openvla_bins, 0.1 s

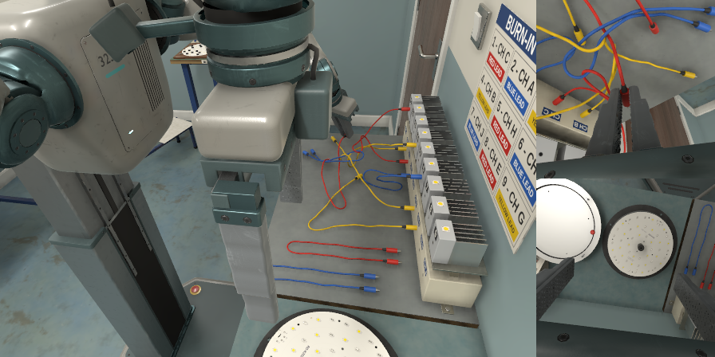R 10 58 322, 9 78 62, 21 -63 75, 128. L 246 -145 1074, 44 45 78, -68 -40 61, 11. Base. Camera 720, -9 -78 -62

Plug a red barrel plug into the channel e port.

128 128 128 128 128 128 255 135 133 110 131 147 142 0 128 128 128
